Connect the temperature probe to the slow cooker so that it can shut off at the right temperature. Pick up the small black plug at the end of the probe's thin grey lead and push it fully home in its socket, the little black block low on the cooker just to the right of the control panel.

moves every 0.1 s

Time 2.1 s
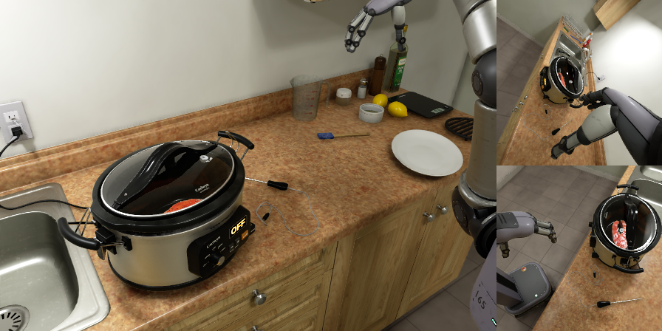C533 R564556444500600500400500497081t513490603i518589604m503590605r489590602e593550384

R500499498
Rm500499500
Ri498500500m500484499r500491501
Ri496500500m500463488r500464495
R500500499i496500500m501453468r502447473
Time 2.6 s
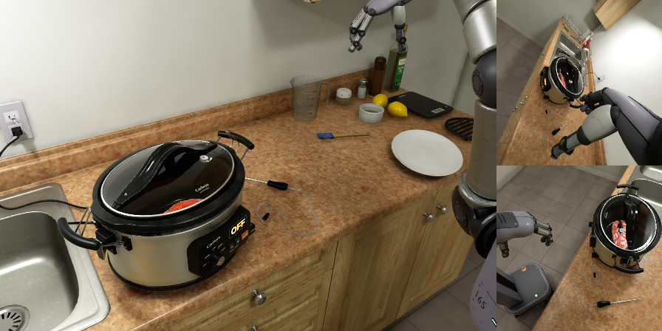C533 R564556444500600500400500497073t513490603i515589604m503561599r489565601e594550384

Ri497500500m502465463r502457456
Rm501485473r502481464
Rr501496482
Rm500499494r500499494
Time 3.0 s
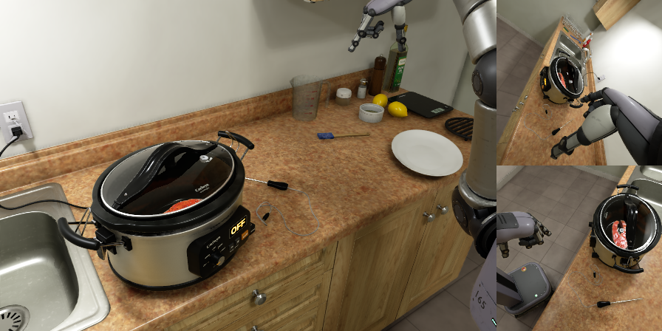C533 R564556444500600500400500497061t513489603i513589604m505537566r492533560e594550384

Rr500500495
R499500499
R498504501498500498500r500501498
R495510506496500496500
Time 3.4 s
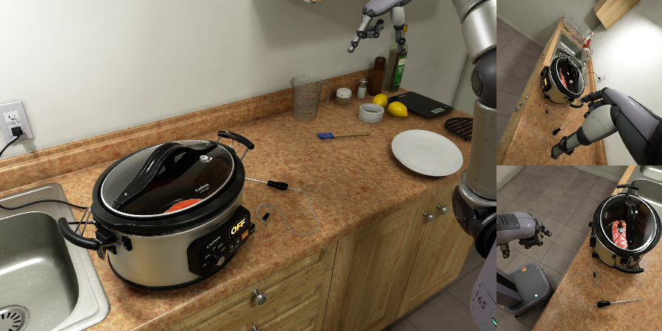C533 R564557444501600499400501497061t513489603i513589604m505536563r491534556e593550385

R492519512493501493500e497499515
R489528517490501491500e496499522
R487537520486501488500e495500529
R485546522484500486500e493502536
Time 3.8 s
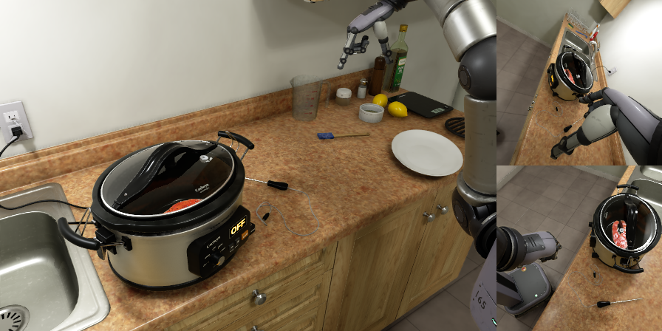C533 R560568450513598485401513497061t513489603i513589604m505536563r491534556e592549392

R483554523482499483500e492504542
R482562522481498482500e492507547
R482567519480497481500e492511552
R482572515480495481500e493516555
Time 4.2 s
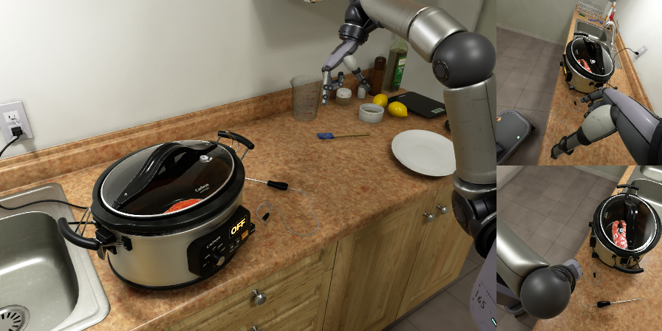C533 R555589457535587464406533489061t513489603i513589604m505536563r491534556e589552407

R483574510480493482500e495521558
R483575505481492484500e497527559
R483574500482492486500e499532559
R483571495483491489500e501537558
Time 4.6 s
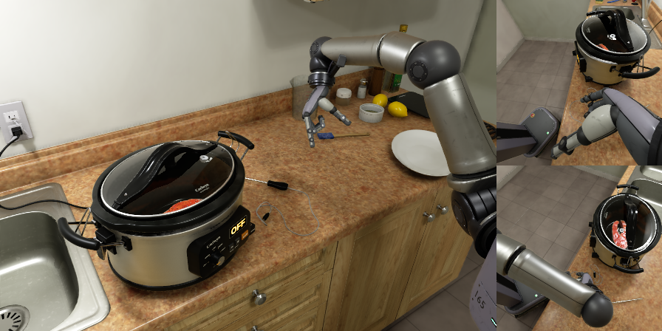C533 R549615459555567450416546471061t513489603i513589604m505536563r491534556e587560428

R483566490484491493500e504542556
R482560488485492497500e507547552
R482553487487494501500e510550548
R481545487489497504500e513551542
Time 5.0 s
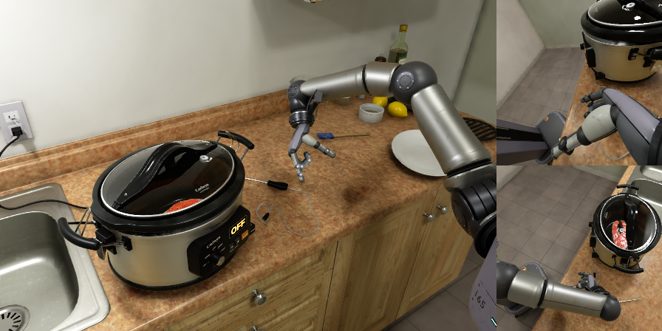C533 R543636455563555445422543455061t513489603i513589604m505536563r491534556e588576447

R481538489490500507500e515552537
R481531492491503509500e517553532
R483525496492506510500e519553527
R484519501493509511500e520551522
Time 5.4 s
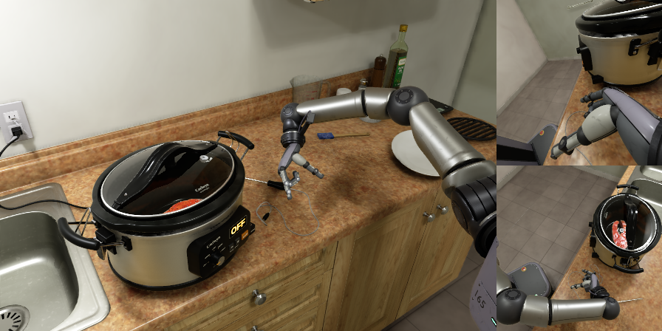C533 R537647452555554437417530453061t513489603i513589604m505536563r491534556e593594458

R486515505494511511500e520549517
R489512509495513510500e521545513
R491510512495514509500e518542510
R494507513495514507500e517537506
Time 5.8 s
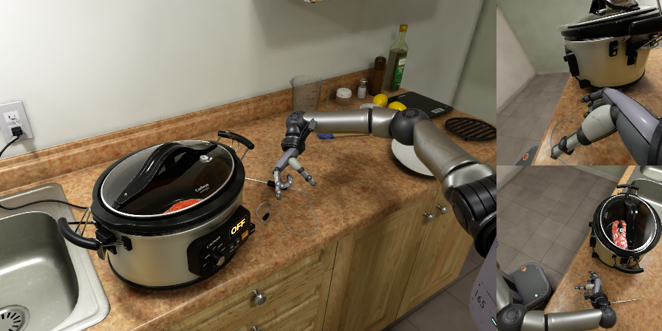C533 R532651456538555426408517465061t513489603i513589604m505536563r491534556e600610464

R496506514496513506500
R498505513497511505500e513527502
R499504511497509504500e510520500
R501503508498507503500e507514501
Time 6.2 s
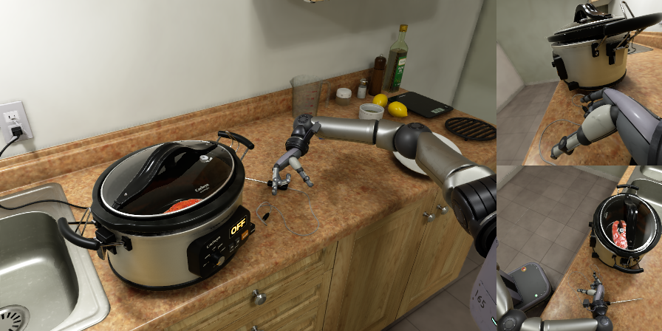C533 R531653460525554419403510477061t513489603i513589604m505536563r491534556e605620464

R501501504e505508500
hold
R501499499500501500500
R500499499
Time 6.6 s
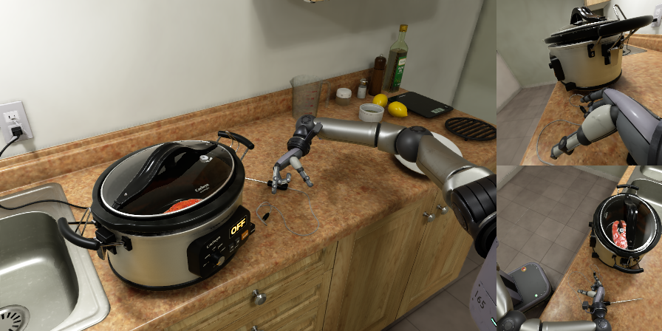C533 R531654461522553418402509480061t513489603i513589604m505536563r491534556e607623464

hold
hold
R499501497502503500500t500505501i500496501
R497503496504507500500t500509500i500490498
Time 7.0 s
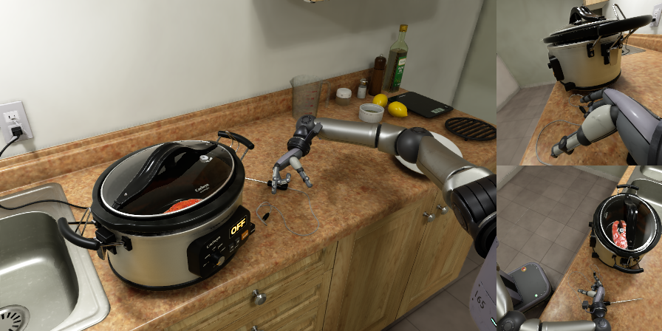C533 R530654461520554418402509482056t513492604i513586605m505536563r491534556e607623464

R495505495507512500500t500512495i500487493
R493506495510516500500t500513488i500486486
R492506494511519500500t500511487i500489489
R491506494512520500500t501511491i501490494
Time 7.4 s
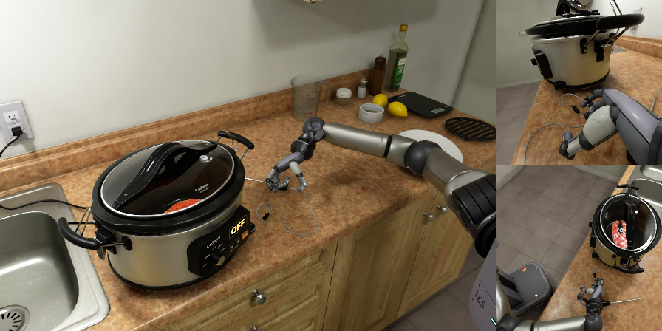C533 R527657459505563423401511502031t513508593i513568592m505536563r491534556e614632463

R491507494512520500500t501511496i501490499
R491507493512520500500t501510499i501495500
R491507493512520501500t500504500i500495500e519512494
R491507493512520501500i500496500
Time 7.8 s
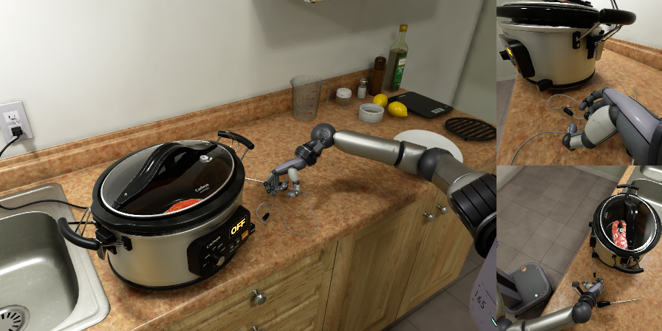C533 R523660458488574434404509527017t514518591i514560592m505536563r491534556e622636462

R490507493511520501500
R490508492511519500500t500501500
R491507493510517500500t500504500
R493505494508514500500t500502499i500497499
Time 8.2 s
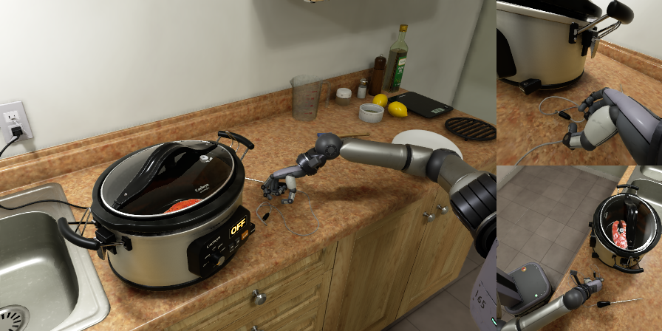C533 R520663456474581448413503548014t514520591i514557592m505536563r491534556e626636461

R495503495506510501500t500506498i501492497m500500498r500500498
R496502496504507501500t500501499i500498499m501500500r500500499
R498501497503504500500t501501501i500502501r500500501
Rr500500501
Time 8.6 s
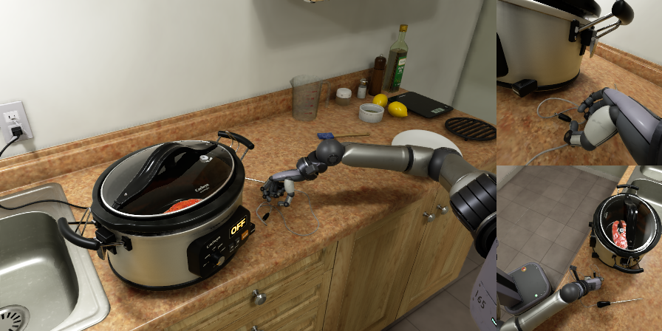C533 R519664455470584454417500556011t514522590i515555591m506536562r491534555e626636461

R499500499
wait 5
R500499498
hold
hold
hold
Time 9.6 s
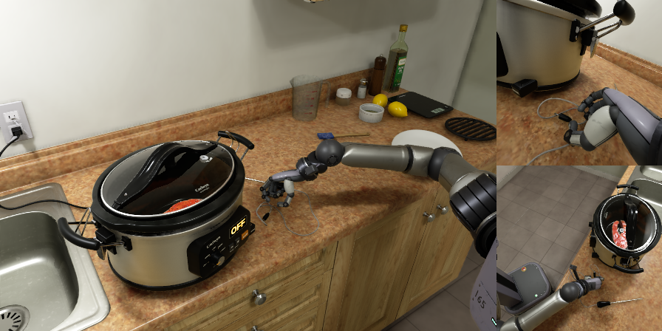C533 R518664455470584455417500556011t515522591i515556592m506536563r491534556e626635461

R498503496
R495508493500501500500
R492513490
R490516489
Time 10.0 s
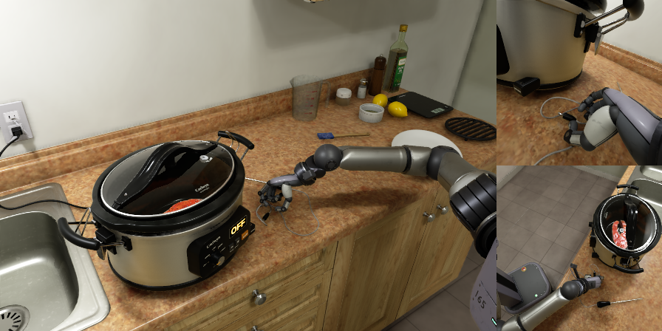C533 R517667453469584455417500556011t515522591i515556592m506536563r491534556e625635462

R490515491
R492513495
R494510498
R496507499
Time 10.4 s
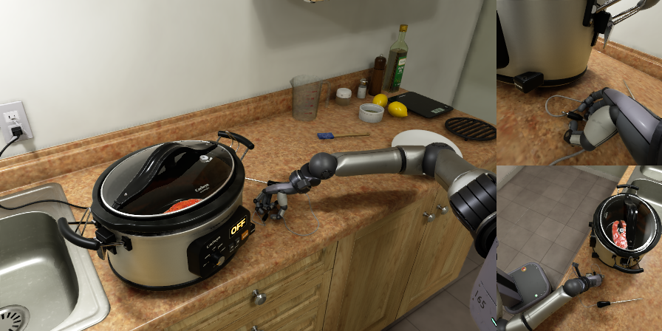C533 R514672451469584455417500556011t515522591i515556592m506536563r491534556e622633462

hold
R499501499
hold
hold
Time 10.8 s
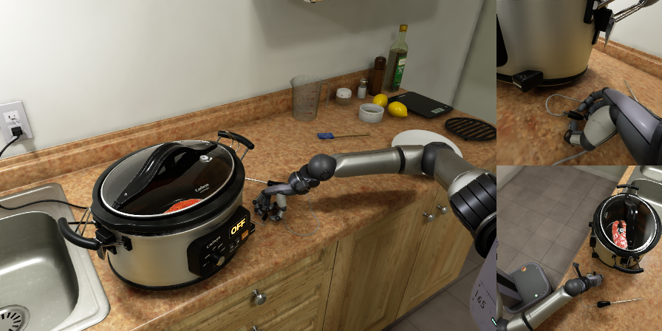C533 R513672452469584455417500556011t515522591i515556592m506536563r491534556e622632463

R500500499501499500500
R499500498501495500500
R497501496500492500500
R497501497500493500500
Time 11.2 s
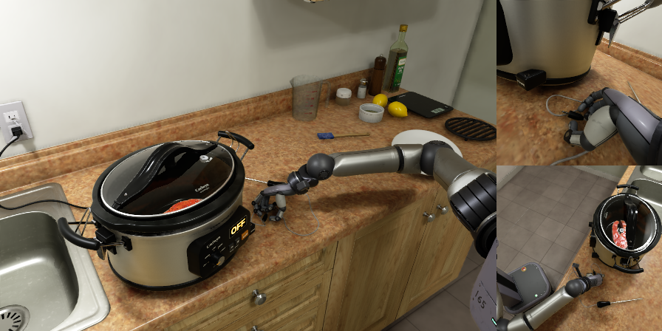C533 R513673451472584453414500551011t515522591i515556592m506536563r491534556e621632463

Rt500506499i500495500
hold
R500501499i501495500
Rt500502500i501495500m499500500
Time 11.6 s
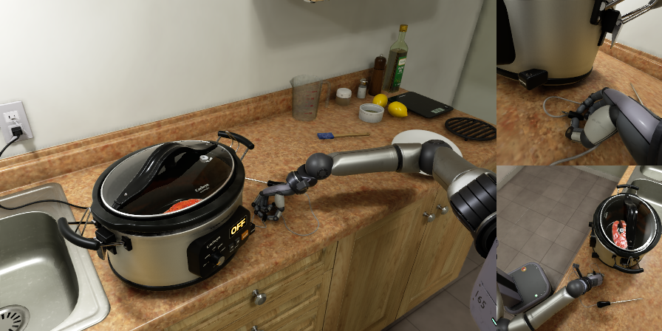C533 R513673451473584453413500550004t515528590i515551592m506536563r491534555e620631463

Ri501495500
Rt500501500i500495500
Rt500499499i500498499
Rt500503498i500495497m500500498r500500498
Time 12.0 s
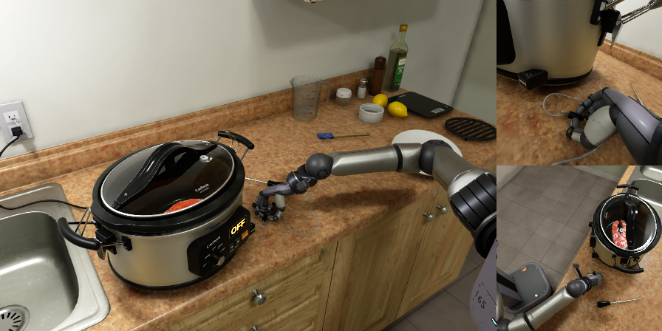C533 R513673451473584453413500550003t514527590i515548592m505536562r491534555e620631463

Rt501505498i501494497m500500497
Rr500500497
Rm500500497
Rr500500498
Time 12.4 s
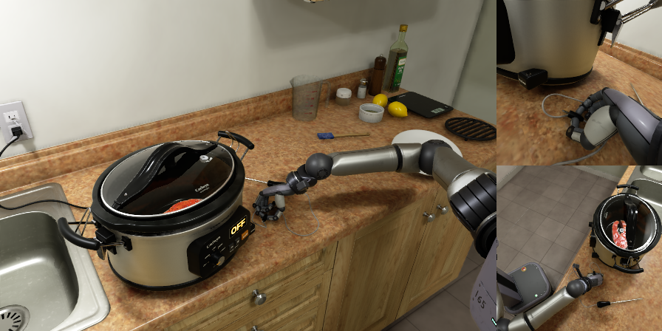C533 R513673451473584453413500550001t515528590i516547591m505536559r491534552e620631463

Rt500505498i501495498m500500497r500500498
Rr500500498
Rm500500497r500500498
R500498499
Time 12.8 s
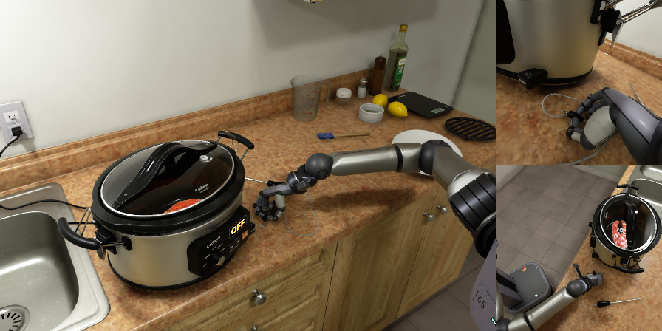C533 R513673451473584453413500550001t515528591i516546591m505536555r491534550e620631463

R500493499m500500498r500501498
R500485498
R500475497502498502500m500501499r500501498
R499470496505495504500
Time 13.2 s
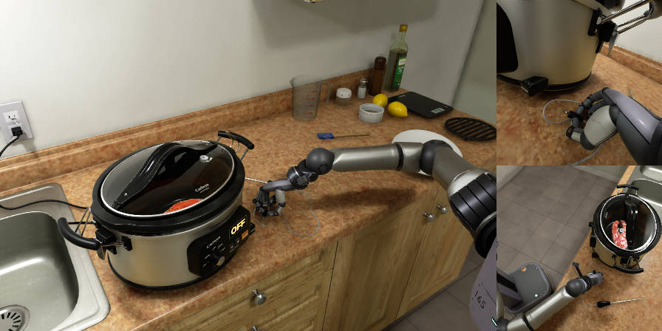C533 R513667451473584454413498549002t515528591i516547591m505537554r491535548e621631463

R499475494509491506500
R499483492513489507500m500501499r500501499
R499489491515487508500
R498491490516486509500
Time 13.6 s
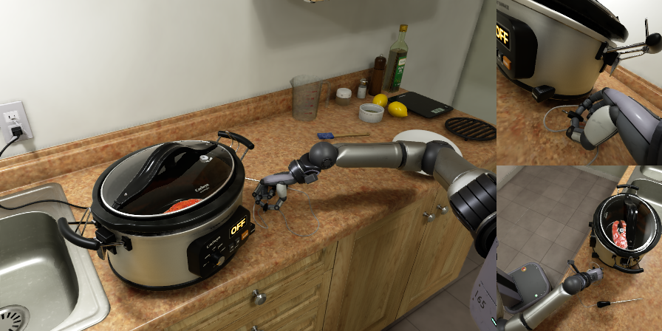C533 R513662449471588463408484535002t515528591i516547591m505538553r491536547e621632463

R498492490516486510500
R499493490515486510500
R499493490515486509500
R499493490515486509500
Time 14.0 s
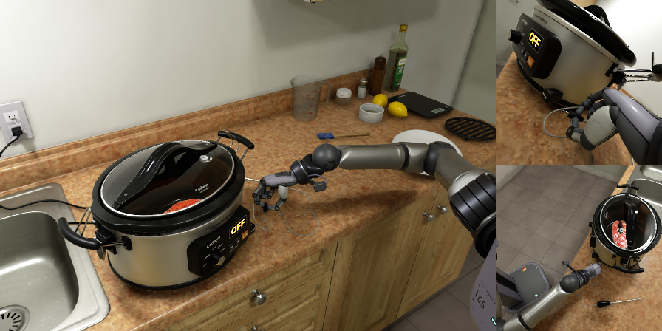C533 R512659446466590474406469515002t515528591i516547591m505538553r491536547e623632463

R499493491515486509500
R499493491515486509500
R499493491516486509500
R499493490516486509500
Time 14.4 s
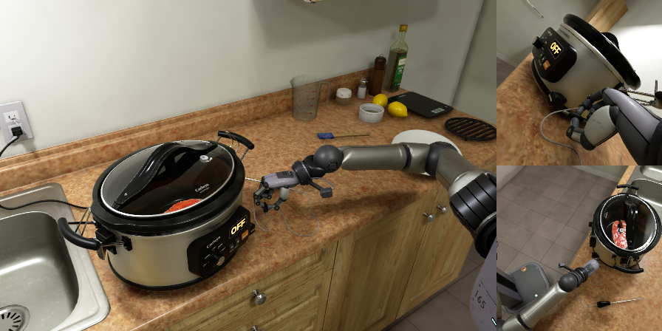C533 R511657443459590485410458492002t515528591i516547591m505538553r491536547e623632462

R499493490516486510500
R499493490515486509500
R499493491515486509500
R499494491515486509500
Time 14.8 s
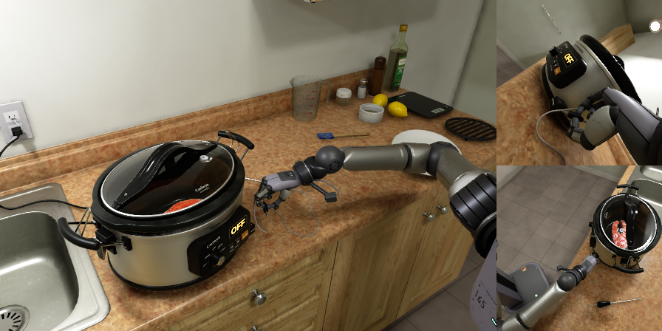C533 R511655441451587493418452469002t515528591i516547591m505538553r491536547e624632462

R499494491516486510500
R499494491516486509500
R499494491516486509500
R498494491515486509500
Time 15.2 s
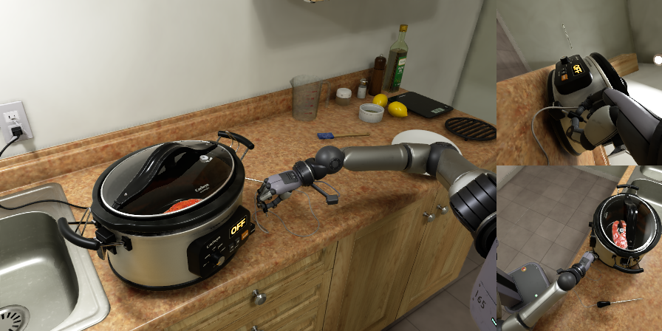C533 R510653438442581500431451446002t515528591i516547591m505538553r491536547e624632462

R498495491515485509500
R498495491515485509500
R497496492516486510500
R497496492516486510500e496507499
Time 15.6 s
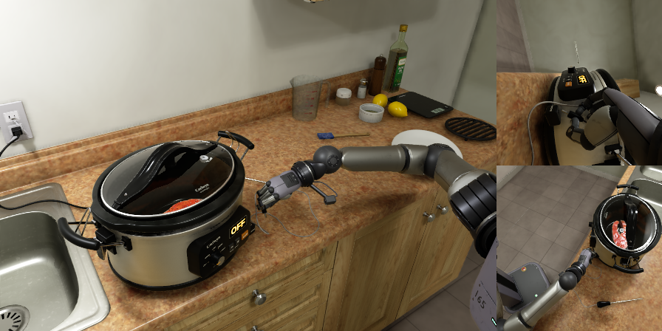C533 R509651436432574504448456427002t515528591i516547591m505538553r491536547e623633462

R496497492516486510500e494507499
R496498493516486509500e492507499
R495499493516486509500
R494499493516486509500
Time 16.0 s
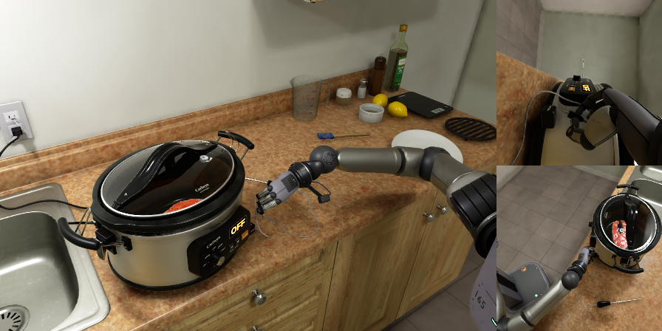C533 R507650433424565505466466412002t515528591i516547591m505538553r491536547e620636462

R493500494515486509500
R492500494515486509500
R492501494515486509500
R492501495515486509500
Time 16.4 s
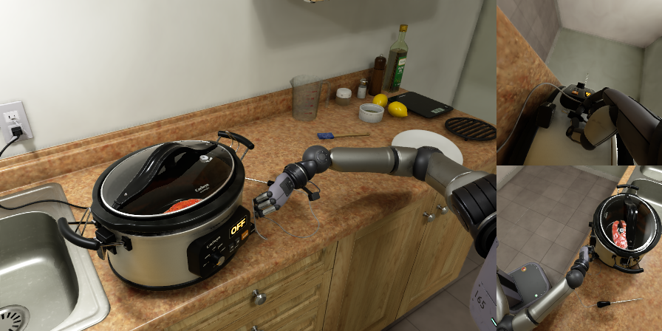C533 R504650432417555502485480403002t515528591i516547591m505538553r491536547e616636462

R493501495514488508500
R494501496511490507500e492489503
R496501497508493505500e493491502
R497500498506495503500
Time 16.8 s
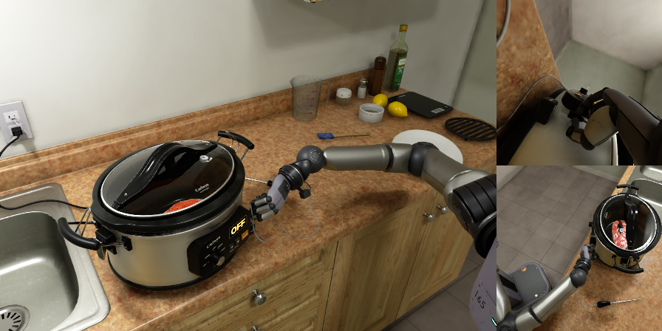C533 R502651431412548499497492400002t515528591i516547591m505538553r491536547e613633463

hold
hold
hold
R500500499
R500501499499500501500t501511495i502490495m500500501r500500501
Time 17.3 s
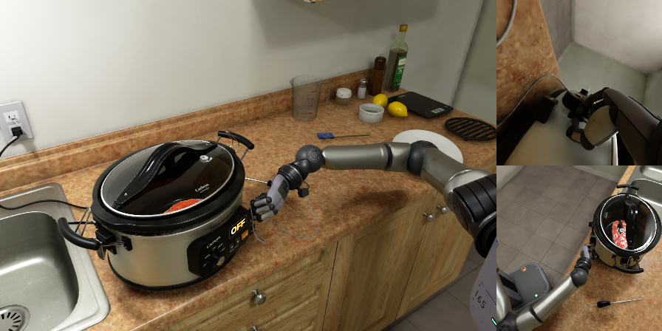C533 R502650430412548498499494400002t515528591i516547591m505538553r491536547e612632463

R499503499498500501500t502519489i503484489e499500500
R499504500497500500500t503523484i505480484e501497501
R499505500497500500500t503523484e500496501
R500504500i505479484r500500499
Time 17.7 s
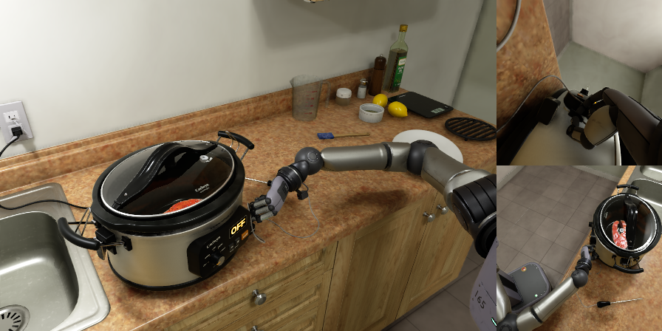C533 R502652431412547497499491400000t515529590i516546591m505538554r491536548e612632463

R500505499t502519488i504482487m500500499
R500505499t501514492i503485491m500500498r500501498
R500505499t500510494i502489493
R500505499t501511494
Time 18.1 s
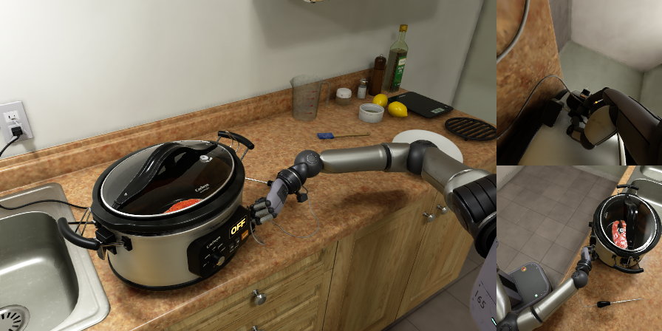C533 R501654431412547496499491400000t515529591i516546592m505538552r491537546e612632463

R500506499
R500507499
R500506499
R500506499
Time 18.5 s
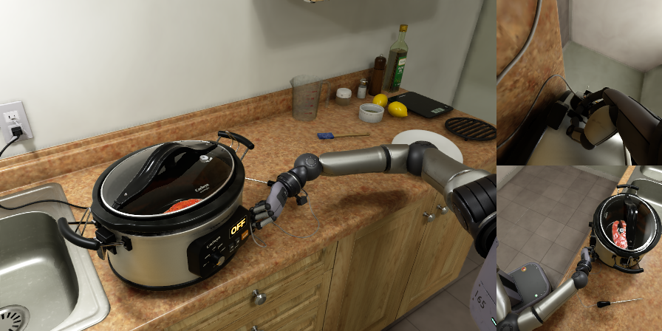C533 R501656431412547496499491400001t515529591i517546592m505538552r491537546e612632463

R501506499i501489494m500500501r500499501
R500507499t502514492i501487492
R500507500t503516490i502485490
R500508499t504518489i504483489
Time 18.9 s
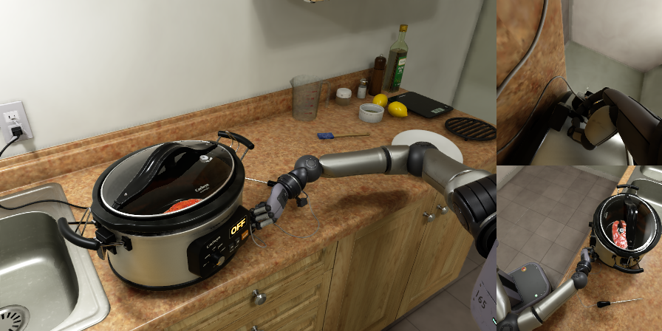C533 R502657431411546497499491400000t513529590i516546592m505538552r491536547e612633463

R500509499t505520488i504482487
Rt505522486i504480485
Rt506523485i505480484
R499508499
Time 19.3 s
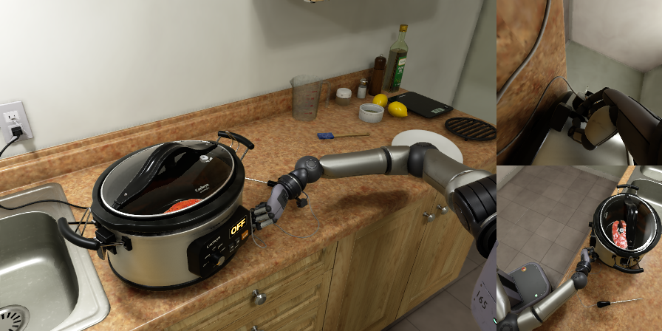C533 R502657431411546497499490400000t513529590i516546591m505538553r491536547e612633463

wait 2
R500505499
R500501499
R500499499
R501498499
